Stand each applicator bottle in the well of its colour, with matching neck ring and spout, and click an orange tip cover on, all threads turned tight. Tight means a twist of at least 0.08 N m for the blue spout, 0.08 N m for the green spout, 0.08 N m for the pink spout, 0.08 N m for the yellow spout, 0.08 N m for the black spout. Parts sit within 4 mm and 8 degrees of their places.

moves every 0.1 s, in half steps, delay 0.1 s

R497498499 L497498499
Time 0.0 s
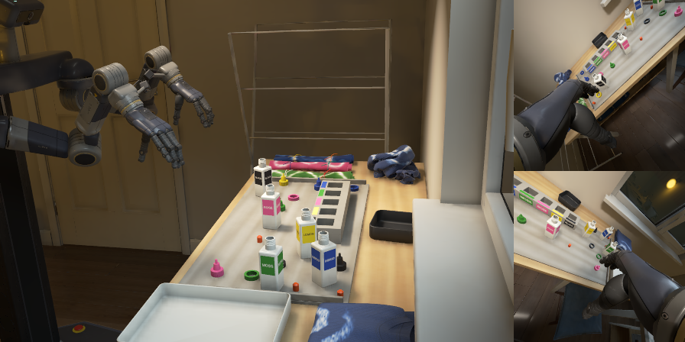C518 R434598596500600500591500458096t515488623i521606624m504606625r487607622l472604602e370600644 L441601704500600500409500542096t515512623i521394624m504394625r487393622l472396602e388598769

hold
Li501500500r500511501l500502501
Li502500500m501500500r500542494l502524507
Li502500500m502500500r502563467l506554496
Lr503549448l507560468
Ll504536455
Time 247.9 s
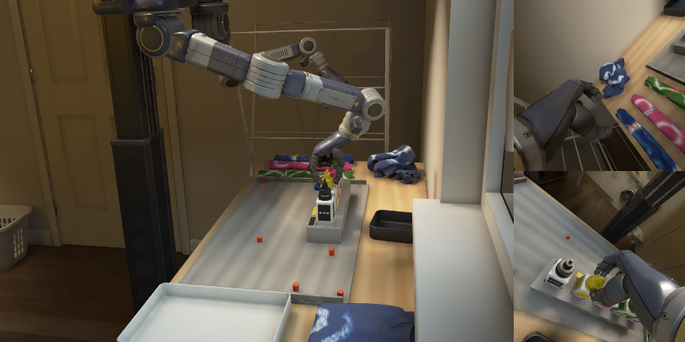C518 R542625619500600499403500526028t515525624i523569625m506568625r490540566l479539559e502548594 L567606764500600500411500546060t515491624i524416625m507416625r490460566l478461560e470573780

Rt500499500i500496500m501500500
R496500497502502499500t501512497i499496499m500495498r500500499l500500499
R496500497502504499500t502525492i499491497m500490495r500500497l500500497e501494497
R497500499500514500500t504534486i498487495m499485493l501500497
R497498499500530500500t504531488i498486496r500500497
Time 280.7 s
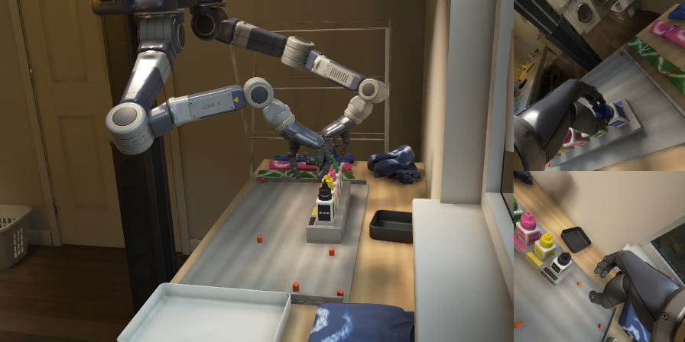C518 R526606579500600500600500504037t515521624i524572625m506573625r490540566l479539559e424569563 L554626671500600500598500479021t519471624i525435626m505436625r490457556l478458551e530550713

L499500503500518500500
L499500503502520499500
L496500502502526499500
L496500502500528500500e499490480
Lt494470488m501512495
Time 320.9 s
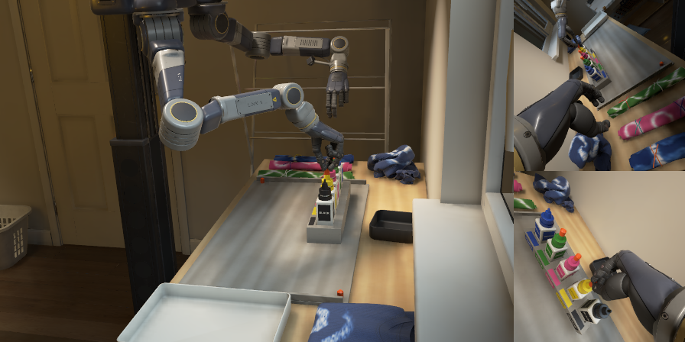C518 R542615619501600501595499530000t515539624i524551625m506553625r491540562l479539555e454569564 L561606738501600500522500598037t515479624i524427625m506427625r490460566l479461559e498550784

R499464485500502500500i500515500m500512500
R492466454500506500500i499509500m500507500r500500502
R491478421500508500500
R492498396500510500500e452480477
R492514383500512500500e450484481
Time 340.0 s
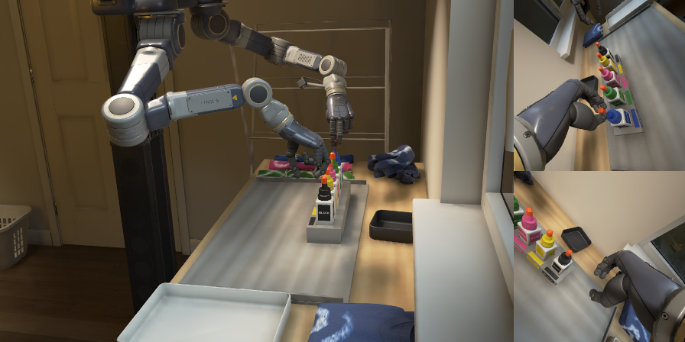C518 R525606580500600500600500504030t515524624i523569625m507570625r490540566l479539560e423563559 L554613672500600500496500600004t515463624i523444625m506443625r490457556l478458551e516554764

hold
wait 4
L496502505
L496506505
L496508502500498500500
L498508501
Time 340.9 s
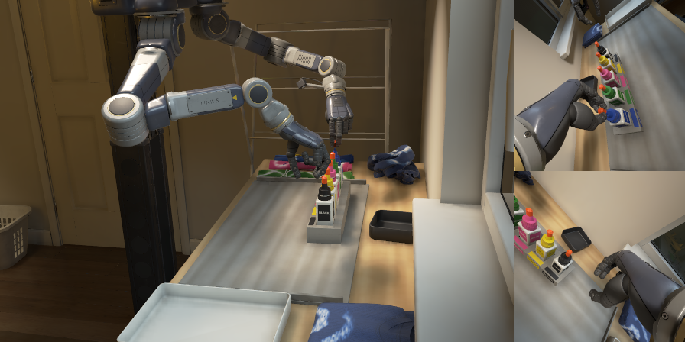C518 R525606580500600500600500504030t515524624i523569625m507570625r490540566l479539560e423563559 L554614672500600500496500600004t515463624i523444625m506443625r490457556l478458551e516555765

L498510501
L496510502
L496508502
L499506503
hold
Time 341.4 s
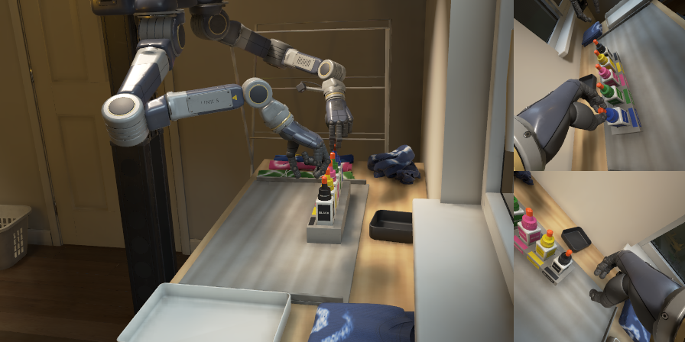C518 R525606580500600500600500504030t515524624i523569625m507570625r490540566l479539560e423563559 L553617672500600500495500600004t515463624i523444625m506443625r490457556l478458551e515556764

L498500501
hold
hold
Lt501495499i499503499m500502499
Lt499500500i500501500m500501500
Lt500501500i500499500m500498500
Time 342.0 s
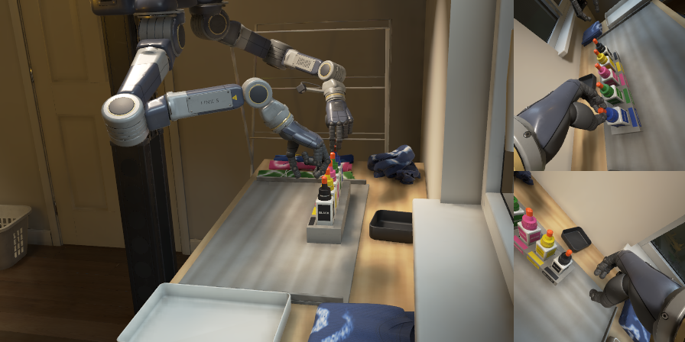C518 R525606580500600500600500504030t515524624i523569625m507570625r490540566l479539560e423563559 L553617672500600500495500600005t515463624i523444626m506443625r490457556l478458551e515557764

L498498501t500502500i500497500m500497500
Lt500503500i500496500m500496500
Lt500505500i500494500m500494500r500501502l500501501
Lm500497500r500500504l501503503
Lm500498500r500501503l500501504
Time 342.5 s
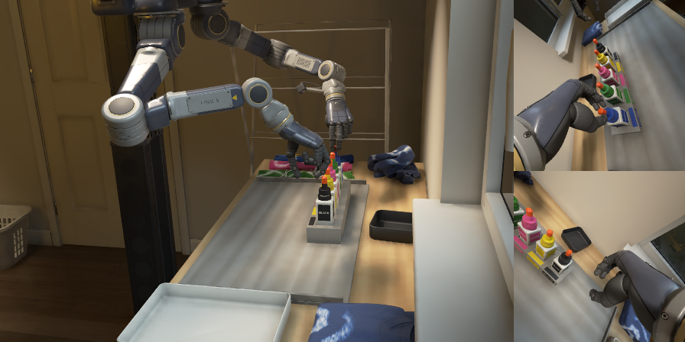C518 R525606580500600500600500504030t515524624i523569625m507570625r490540566l479539560e423563559 L553617672500600500495500600016t514469625i524438626m506437625r490458557l478459551e515557764

Lt501501500r500502506l500501503
Ll500501505
Lr500499503
L498496501r500500502l501500504
L498492501r500500502l501500502
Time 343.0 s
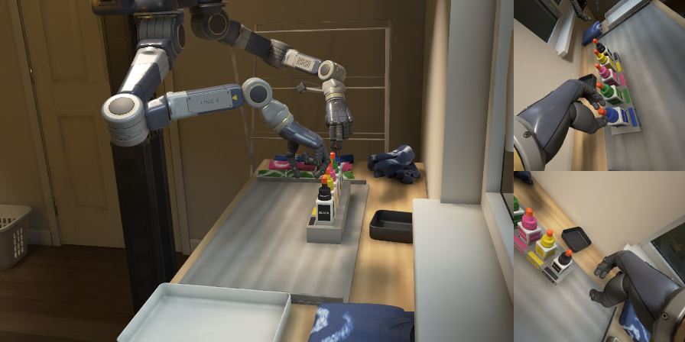C518 R525606580500600500600500504030t515524624i523569625m507570625r490540566l479539560e423563559 L554617672500600500495500600019t515470624i524436626m506436625r490459564l478461558e515557764

L496484502
L499478503r500501501
L502478504
L502484504e507486501
hold
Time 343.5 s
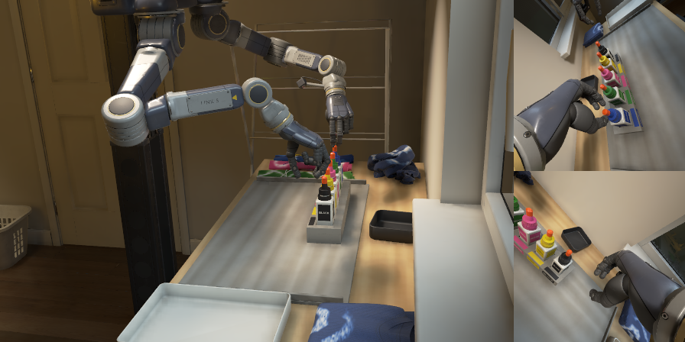C518 R525606580500600500600500504030t515524624i523569625m507570625r490540566l479539560e423563559 L554613672500600500495500600019t515470624i524436626m506436625r490460566l479461560e516555765

hold
hold
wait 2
L498500501500502500500t500495500i500506500m500505500
hold
L498500501t500495500i500507500m500505500
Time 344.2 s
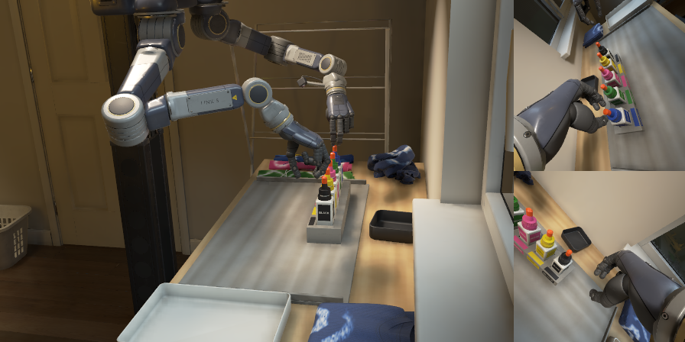C518 R525606580500600500600500504030t515524624i523569625m507570625r490540566l479539560e423563559 L554613673500600500496500600014t515468625i524439626m506439625r490460566l479461560e516554765

Lt500495500i500507500m500505500
L498502501t500495500i500507500m500505500
Lt500495500i500506499m500505500
L496506502t500495500m500505500
L496510502t500497499i499503499m500502499
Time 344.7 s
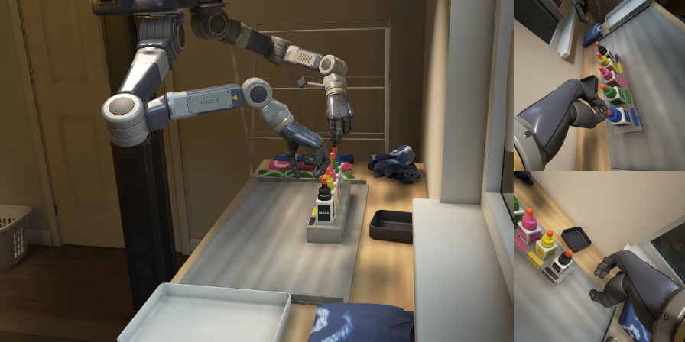C518 R525606580500600500600500504030t515524624i523569625m507570625r490540566l479539560e423563559 L554613672500600500496500600000t515461625i524448626m506446625r490460566l479461560e516554765

L499512503t500492497i499504498m500503498r500499498l500499498
L499516503i499506498r500500497l500500497
L499520503t501493498r500500497
L499524503503500501500i498507498r500500497l500500497
L499524503i498506498
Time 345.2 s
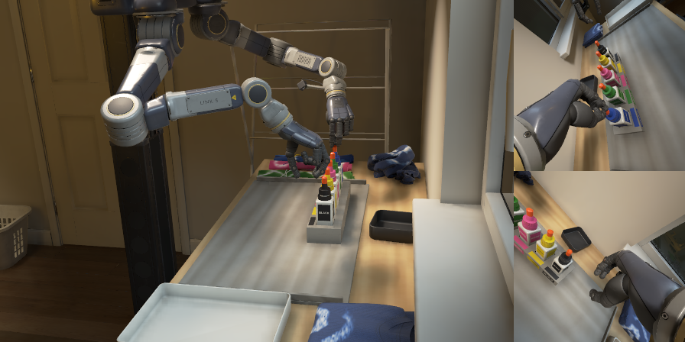C518 R525606580500600500600500504030t515524624i523569625m507570625r490540566l479539560e424563559 L554615672500600499496501600000t515458624i525450626m506450623r490460563l479461557e516555764

Lr500499498
L497522504l500499499
hold
L497520504t501495499i498504499
L497508504t500498499i499501499
L497494504t500501500i500499500m500499500l500501501
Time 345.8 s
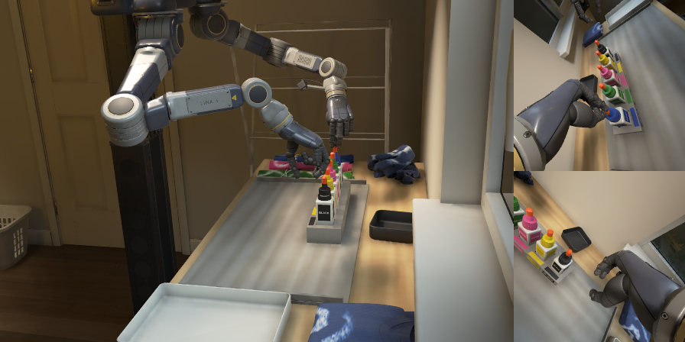C518 R525606580500600500600500504030t515524624i523569625m507570625r490540566l479539560e424563559 L554615672500600500496500600000t515458624i525450626m506450623r490459560l478460554e516555764

L496482506500496500500t500502500i501495501m500498500
L492472515500488500500t500503500i501494501m500497500
L479464538500472500500t500511500i501484500m500488501r500500502l501500502e474474547
L467460559500456500500t500519500i501477500m500483501r500501504
L461456574500444500500t500525500i500476500m500474501r500501504
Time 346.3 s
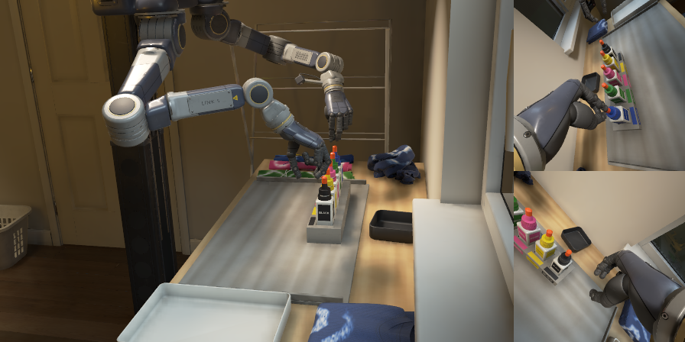C518 R526606579500600500600500504030t515524624i523569625m507570625r490540566l479539560e423563559 L554611675500600501489499599000t514461624i524449626m506447623r490459560l478461555e513552770

L461456578500438500500t500521500i499481500m500480501l500500502
L461456578500436500500i499486500m500486501r500500502
L460456576500436500500i499492499l500500502
L462458575501438502500
L464462570501444502500
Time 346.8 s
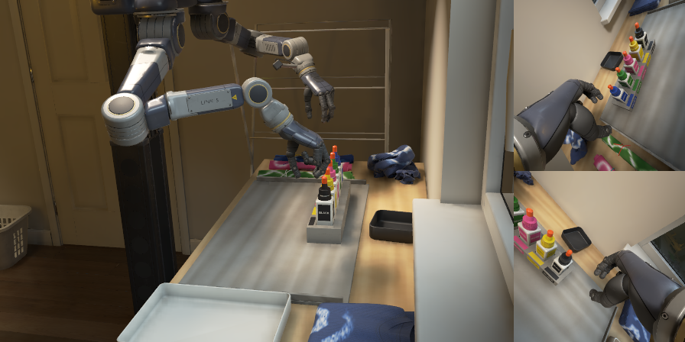C518 R525606580500600500600500504030t515524624i523569625m507570625r490540566l479539560e424563559 L543599695500600500438500579057t514490624i524418626m506417626r490460565l479461559e492548788

L472470555501456502500e448498522
L481480537501470502500e471496513
L489492519501484502500e487498505
hold
R498500501
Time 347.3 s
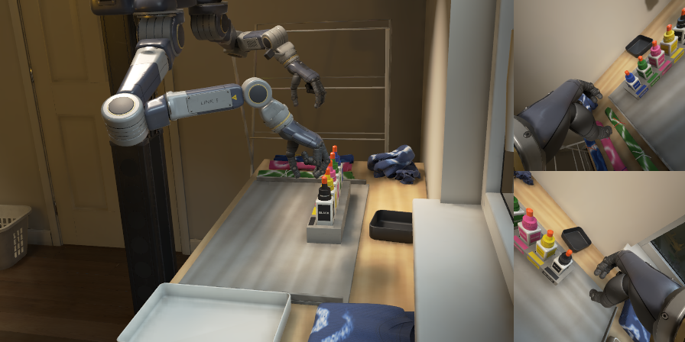C518 R525606580500600500600500504030t515524624i523569625m507570625r490540566l479539560e424563559 L536591710500600500411500546060t514491624i523416625m506416626r490460566l479461559e478548793

hold
hold
hold
hold
hold
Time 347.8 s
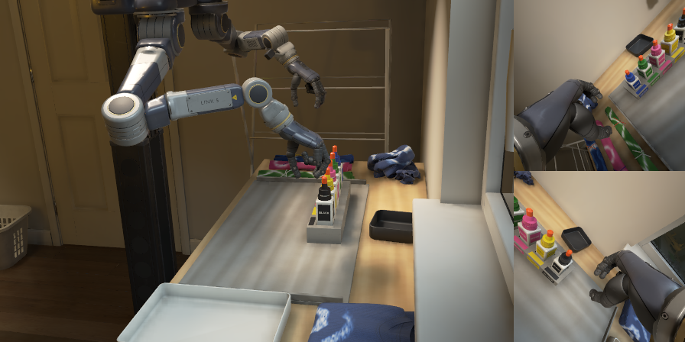C518 R525606580500600500600500504030t515524624i523569625m507570625r490540566l479539560e424563559 L536591710500600500411500546060t514491624i523416625m506416626r490460566l479461559e478548793

hold
hold
hold
hold
hold
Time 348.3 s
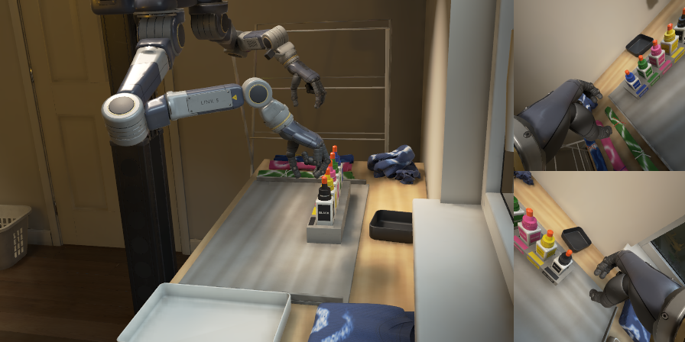C518 R525606580500600500600500504030t515524624i523569625m507570625r490540566l479539560e424563559 L536591710499600500411500546060t514491624i523416625m506416626r490460566l479461559e479548793

done
